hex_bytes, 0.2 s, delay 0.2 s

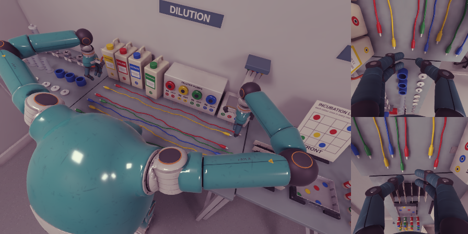R 342 633 465, 12 99 -7, 40 1 91, 22, tips 0 -21 145, 12 19 146, -12 19 146. L -412 629 804, -9 99 8, -39 3 -92, 23, tips 0 21 145, 12 -19 147, -12 -19 147. Base. Camera 784, 6 76 64, 100 -8 0

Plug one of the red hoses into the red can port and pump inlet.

7B79F395D7E680783BD198008008008008008008008008008CE6189688B9803805D13800800800800800800800800800800800800
